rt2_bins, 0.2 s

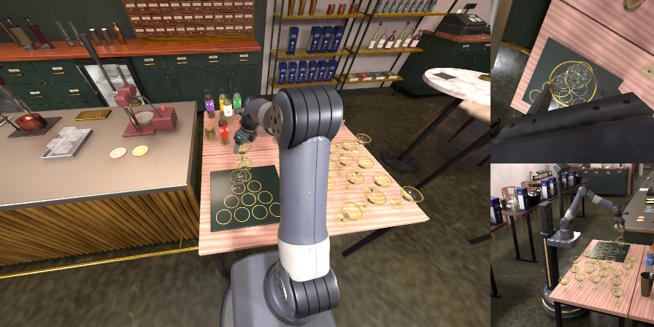R 599 88 252, 19 21 -96, 72 -69 -1, 80. Base. Head -7 48. Camera 20 144 777, 66 -8 -74, -12 -99 0

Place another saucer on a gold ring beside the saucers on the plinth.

0 102 104 126 128 128 141 76 128 128 128 128 128
